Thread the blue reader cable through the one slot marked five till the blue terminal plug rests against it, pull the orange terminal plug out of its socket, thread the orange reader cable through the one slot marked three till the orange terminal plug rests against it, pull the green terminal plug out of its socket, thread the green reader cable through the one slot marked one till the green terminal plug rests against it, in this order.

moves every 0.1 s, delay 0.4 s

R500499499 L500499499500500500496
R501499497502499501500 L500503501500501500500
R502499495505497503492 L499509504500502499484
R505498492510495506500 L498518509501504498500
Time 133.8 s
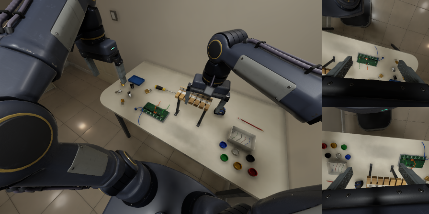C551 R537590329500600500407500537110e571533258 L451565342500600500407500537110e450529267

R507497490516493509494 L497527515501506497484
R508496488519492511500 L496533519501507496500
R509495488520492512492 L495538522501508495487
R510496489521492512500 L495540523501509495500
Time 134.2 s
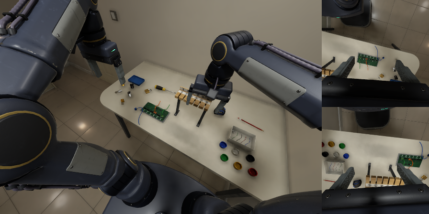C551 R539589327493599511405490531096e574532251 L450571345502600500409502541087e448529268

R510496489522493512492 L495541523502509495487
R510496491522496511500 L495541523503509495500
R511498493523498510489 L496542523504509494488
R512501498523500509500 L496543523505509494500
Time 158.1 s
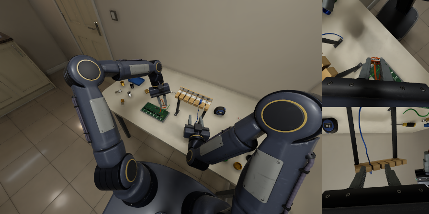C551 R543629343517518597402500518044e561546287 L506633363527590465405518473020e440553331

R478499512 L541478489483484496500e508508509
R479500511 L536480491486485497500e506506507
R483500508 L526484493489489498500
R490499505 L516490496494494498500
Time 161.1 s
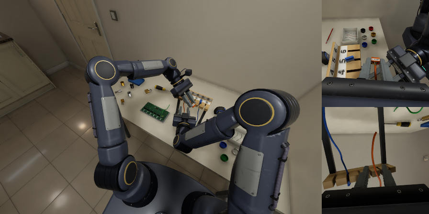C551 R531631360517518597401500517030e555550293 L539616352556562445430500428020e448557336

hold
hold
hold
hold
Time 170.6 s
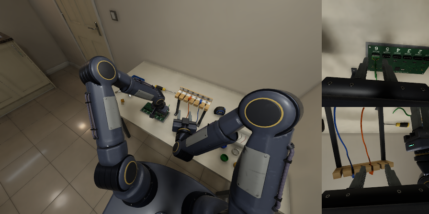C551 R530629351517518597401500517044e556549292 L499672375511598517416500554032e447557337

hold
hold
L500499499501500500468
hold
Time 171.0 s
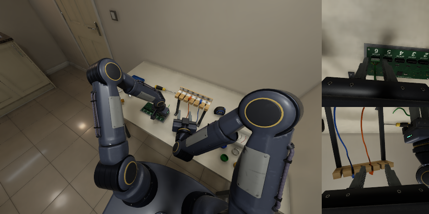C551 R530629351517518597401500517044e556549292 L499676376511598517415500553032e449560339

L500499499500500500500
hold
L500500499
hold
hold
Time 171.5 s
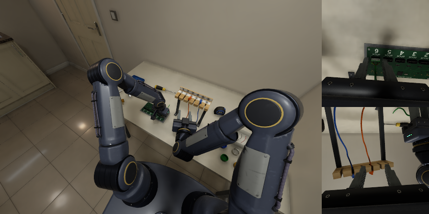C551 R530629351517518597401500517044e556549292 L499676376511598518415500553022e450559339

hold
L500499499
L500497499
L500495499
L500491499
L500483499
L500475499500498500500
L500471498497495499500e487491490
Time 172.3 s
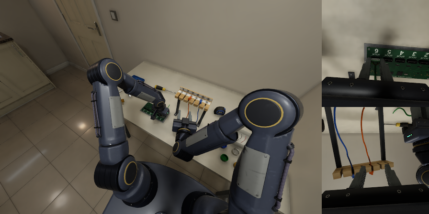C551 R530629351517518597401500517044e556549292 L499676376511598517415500553020e449559339

L501467498495492498500e485493489
L501463498492487497500
L501460496489483497500
L501462495487482497500
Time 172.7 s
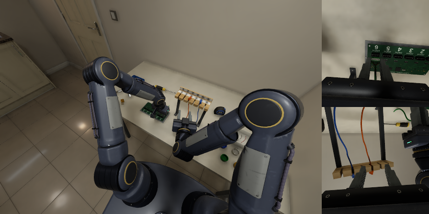C551 R530629351517517597401500517044e556549293 L499667376511598516413502550020e446556335

L502465493486482496500
L503469492486482496500
L503473491485482497500
L504478490484482498500
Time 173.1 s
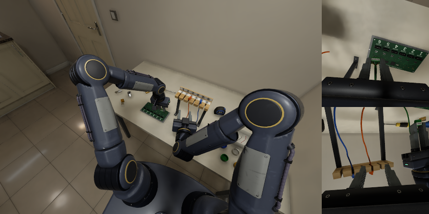C551 R530629351517518597401500517044e556549292 L499650375513599504405511527020e441551329

L505481489484483498500
L507483488483484497500
L510483488482483497500
L514484488482483497500
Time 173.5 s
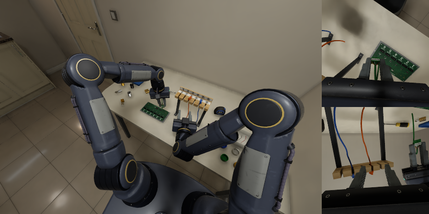C551 R530629351517518597401500517044e556549292 L501639372519597486402519497020e440550328

R500499499 L517484488483485497500
R497499501 L520483488482485497500
R493499504 L523481489481484496500
R486499507 L526480491482485496500e502510511
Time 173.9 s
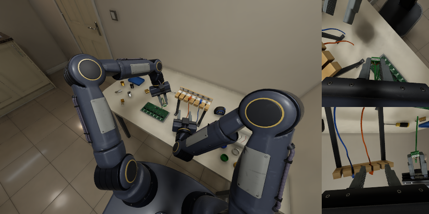C551 R530629351517518597401500517044e556549292 L504632368528591469406519470020e441552329

R481499510 L527480492482486496500
R479499512 L527480492484487495500
R479499512 L524483493487490496500
R484499508e494506506 L518487495490493497500
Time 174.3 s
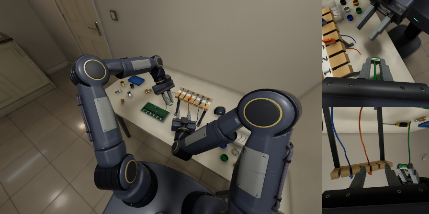C551 R526629353517517597401500517044e554550293 L515624363543577453419510443020e442555333

R490499505 L512492497494495498500
R496499502500500501500 L506495498
hold
L501499498500500500500
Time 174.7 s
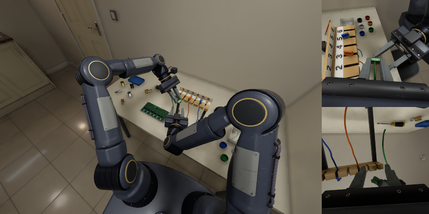C551 R518629359517517597402501517044e549552296 L525616361555563446429501430020e443557335

hold
L500500499
hold
hold
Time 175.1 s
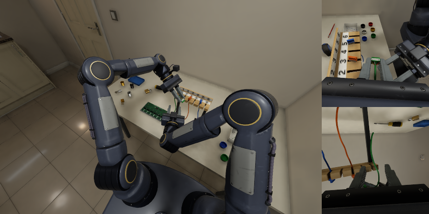C551 R517628359517518597402500517044e549553296 L526615360557562446431500428020e443557335

hold
hold
hold
hold
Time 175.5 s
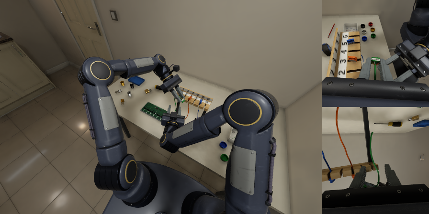C551 R517628359517518597402500517044e549553296 L526615360557562445431500428020e443557335

hold
R502500503500500500496
R503501509500500500489
R505503516
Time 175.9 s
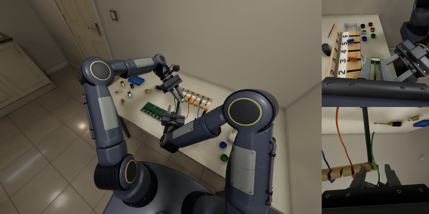C551 R517628359517518597402500517044e549553296 L526615360557562445431500428020e443557335

R506503520500500500488
R505502516
R503501510
R502500505
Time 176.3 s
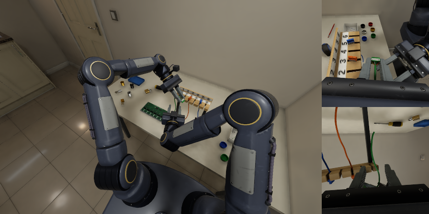C551 R518629364517518597402500517033e550554297 L526615360557562445431500428020e443557335

hold
hold
R501500498501500500470
hold
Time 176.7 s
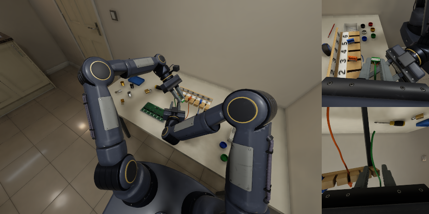C551 R519630369517518597402500517030e551555298 L526615360557562445431500428020e443557335

hold
hold
hold
hold
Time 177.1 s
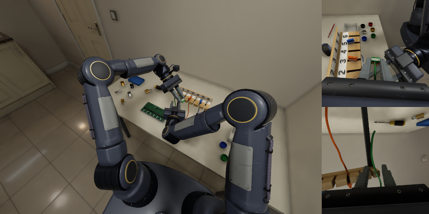C551 R519630369517517597402500517030e551556299 L526615360557562445431500428020e443557335

hold
hold
R503499503 L498495500
R505499507 L496492501
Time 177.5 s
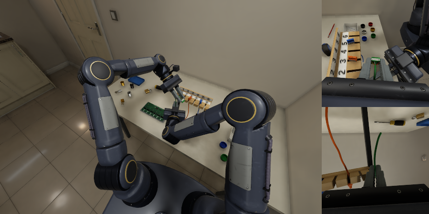C551 R519630369517517597402500517003e551556299 L526615360557562445431500428020e443557335

R508500510 L496491504
R510500512 L498493506
R510501513 L502498508
R509502512 L506501509
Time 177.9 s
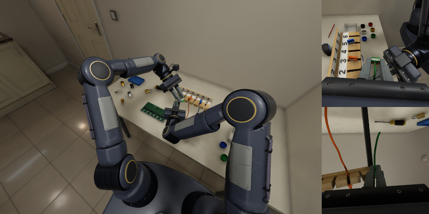C551 R521630372517517597402500517003e552556299 L525613361557562445431500428020e443556335

R508503512 L508503509
R507503510 L508504509
R505505506 L508506509
R503508501 L508508508
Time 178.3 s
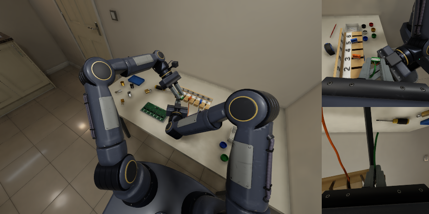C551 R524631377517517597402500517003e554557300 L525613365557562445431500428020e445558337

R501509499 L509510507
R500508499 L508510507
R500507499 L507508505
R501505499 L505505503
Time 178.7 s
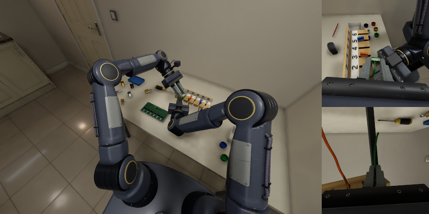C551 R526635380517517597402500517003e555559302 L529616370556562445430500428020e448562341

L503503501
hold
hold
hold
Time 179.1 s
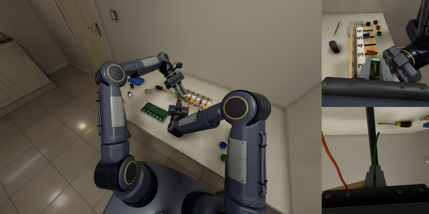C551 R526638381517517597402500517003e554562304 L532620372557562445430500428020e451566344

hold
L501499498
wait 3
L501499499500500500518
hold
hold
L500499498
hold
hold
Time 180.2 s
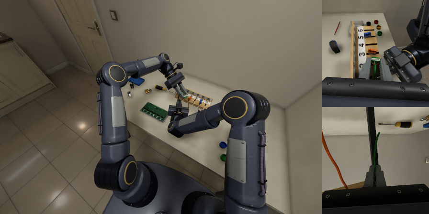C551 R526637381517517597402500517003e554562304 L532620372557562445431500428020e452566344

R501501498 L500497499
R503504497 L498493501
R506507496 L496487503
R509510495 L495482504
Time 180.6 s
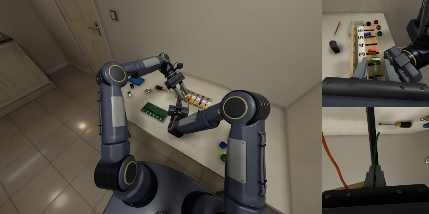C551 R526637381517517597402500517003e554562304 L532620372557562445431500428038e452566344

R509512495 L495482504
R507513495 L496486503
R505513496 L497491502
R503513497e503511508
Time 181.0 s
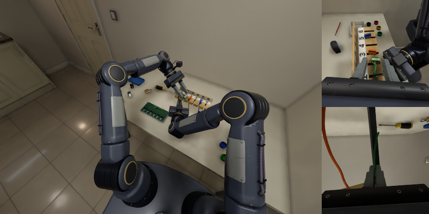C551 R528640380517517597402500517003e555563305 L530616374557562445431500428038e451565343

R502510498
R502507498
R501505498
hold
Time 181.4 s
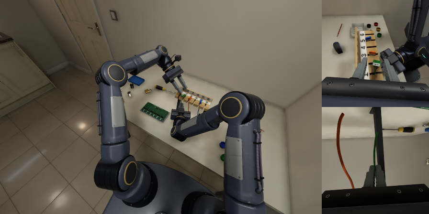C551 R530647378517517597401500517003e556568308 L529611375557562445431500428038e452564343

hold
hold
R500499499
R500501499
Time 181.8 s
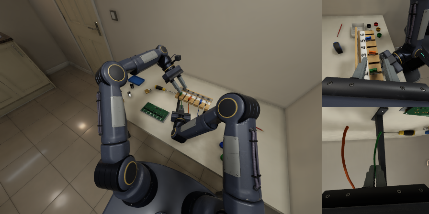C551 R531649378517517597402500517003e555570309 L529611375557562445431500428038e452564343

R500503499
R501505499
R501505499
R500499499
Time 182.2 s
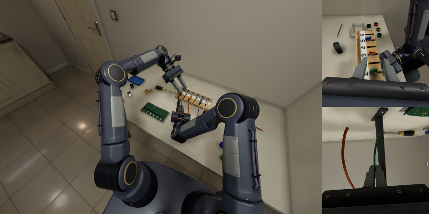C551 R531650378517517597402500517003e555570309 L529611375557562445431500428038e452564343

R501498498
hold
hold
hold
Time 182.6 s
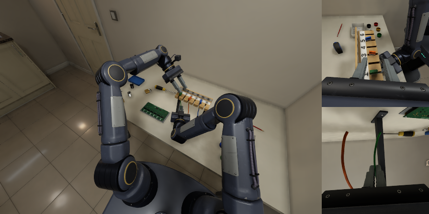C551 R531650378517517597401500517003e555571310 L529611375557562445431500428038e452564343

hold
R501500499500500500510
L497497499
R501500499500500500519 L492494500
L486489501
R500500498 L481486501
L478484502
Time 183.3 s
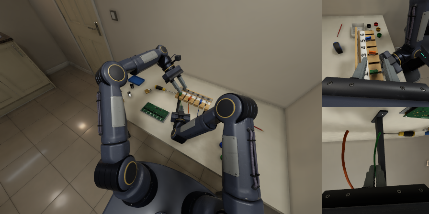C551 R531650378517517597401500517003e555571310 L528610375557562445431500428038e451564343

R500498498 L476483502
R500497493 L476483502
R498496485 L479485502
R496493475 L484488501
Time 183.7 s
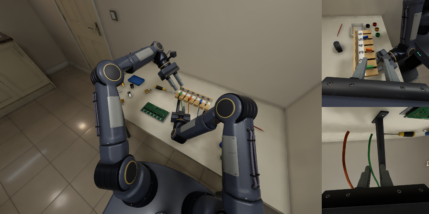C551 R531651378517517597401500517022e555571310 L520606377557562446431500428038e448562341

R496491467 L490492500
R496491463
R496491464500500500500 L500499498
R496493472
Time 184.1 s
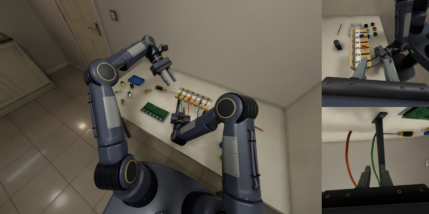C551 R530649372517517597401500517022e554569309 L511599378557562445431500428038e444561339

R498495482
R500498491
R500499497
hold
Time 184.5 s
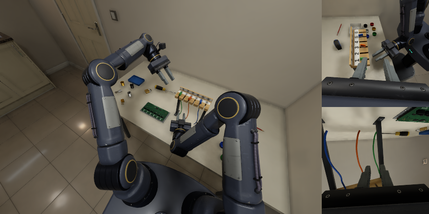C551 R528646357517518597401500517022e552565306 L510599378557562445431500428038e444560339

hold
hold
hold
hold
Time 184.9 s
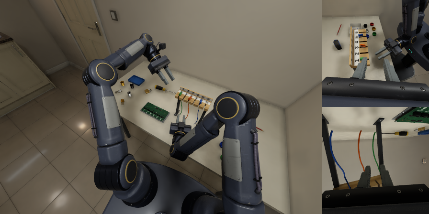C551 R528645356517517597401500517022e551565306 L510599378557562445431500428038e444561339

hold
hold
hold
hold
